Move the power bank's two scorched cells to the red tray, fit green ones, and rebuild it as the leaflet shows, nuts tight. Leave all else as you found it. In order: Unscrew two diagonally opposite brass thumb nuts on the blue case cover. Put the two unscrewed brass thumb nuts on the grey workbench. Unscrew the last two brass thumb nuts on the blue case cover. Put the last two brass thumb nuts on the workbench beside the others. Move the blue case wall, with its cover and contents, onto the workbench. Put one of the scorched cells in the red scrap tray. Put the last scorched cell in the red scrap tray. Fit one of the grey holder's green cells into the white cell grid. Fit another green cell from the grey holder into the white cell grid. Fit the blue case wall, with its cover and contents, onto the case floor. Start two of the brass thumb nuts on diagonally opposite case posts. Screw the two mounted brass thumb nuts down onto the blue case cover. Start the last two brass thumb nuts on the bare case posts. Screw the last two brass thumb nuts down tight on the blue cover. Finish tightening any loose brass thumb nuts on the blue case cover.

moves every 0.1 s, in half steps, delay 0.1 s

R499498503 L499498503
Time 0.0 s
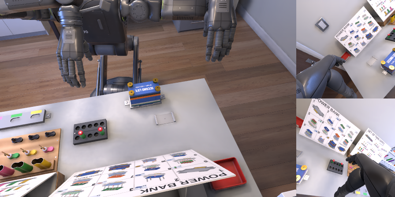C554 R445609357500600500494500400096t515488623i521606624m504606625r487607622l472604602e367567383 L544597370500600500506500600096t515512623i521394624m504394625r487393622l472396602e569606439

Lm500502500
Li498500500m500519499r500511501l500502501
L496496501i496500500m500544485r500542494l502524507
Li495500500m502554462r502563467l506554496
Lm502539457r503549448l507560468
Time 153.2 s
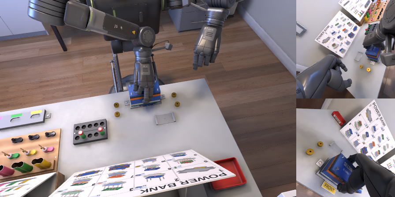C554 R491653367480598496520500402060t515509625i523584626m506584625r490540566l479539559e428565378 L541621374500600500538500593015t515474624i515432625m507457574r490460566l479461560e605587450

Rt500499500i500496500m500495500
Ri500496500m501495500
Ri500496500m501500500
Ri500495500m500501500
Ri500499500m500499500
Rt501512499i500495499m500493498r500500499l500501499
Rt501523497i499490498m500488497r500500497l501500497
Rt502530495i499485497m499486496l501500497
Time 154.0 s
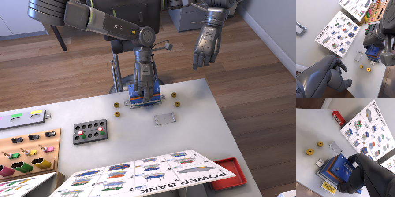C554 R491653366480598496520500402055t515509625i523579626m506579625r490540566l479539559e428565378 L541621374500600500538500593015t515474624i515432625m507457574r490460566l479461560e605587450

Rt502528495r500500497l501500497
R498492501t502530494i499483497m499484496r500500497
R498484501r500500497l500500498
R498470501r500500497l500500498
R496460501
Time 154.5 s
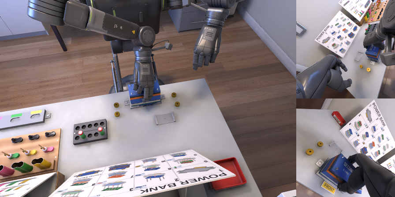C554 R491653366480598496520500402052t515511624i524578625m506578625r490540561l479539555e428565379 L541621374500600500538500593015t515474624i515432625m507457574r490460566l479461560e605587450

R497452503i499484497r500501497l500501498
R499448503
R501446502
R498446501r500501498l500501499e490474519
R496452501e491480516
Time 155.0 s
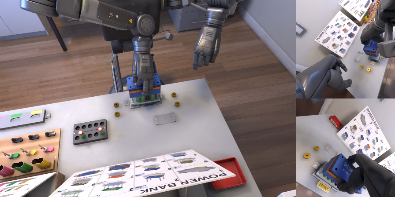C554 R491641367480598496520500402052t515511624i524578625m506577625r490541558l479540552e424560381 L541621374500600500538500593015t515474624i515432625m507457574r490460566l479461560e605587450

R496464501e492486512
R498480501r499502499l500501499e498494505
R498490501
hold
hold
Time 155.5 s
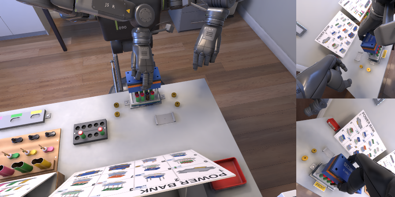C554 R491634367480598496520500402052t515511624i524578625m506577625r490543556l478542551e422556384 L541621374500600500538500593015t515474624i515432625m507457574r490460566l479461560e605587450

hold
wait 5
R496496484
R493496466
R489496446
R487496434
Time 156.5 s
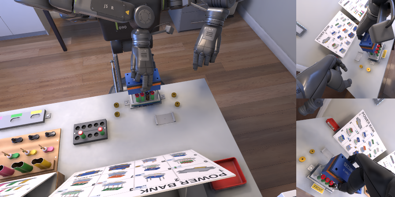C554 R491634363480598496520500402052t515510624i524578625m506577625r490543556l478542551e421557383 L541621374500600500538500593015t515474624i515432625m507457574r490460566l479461560e605587450

R485496424t501530494m500485496
R483496421e485518489
R482496419e489518489
R484496418e488520487
R484498418e494524485
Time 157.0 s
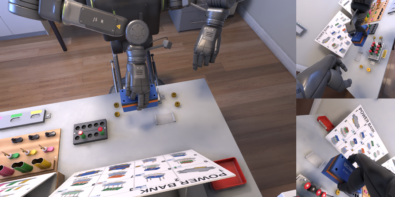C554 R487634343480598496520501402052t515510624i524578625m507578625r490543556l478542551e416562380 L541621374500600500538500593015t515474624i515432625m507457574r490460566l479461560e606588450

R483506421e502526484
R485526431
R489546446
R492566469
R496574489
